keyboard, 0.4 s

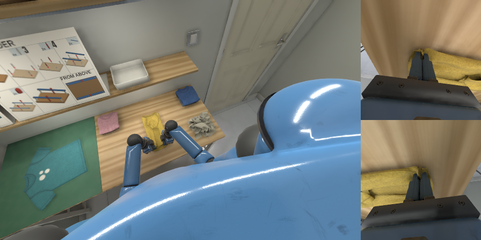R -109 836 285, -25 96 -12, 42 0 -91, 7. L -192 836 249, 25 96 11, -40 0 91, 6. Base. Camera 856, 0 87 49, 100 0 0

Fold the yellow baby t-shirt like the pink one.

R> a3 f1 w5 x2 L> a2 w5
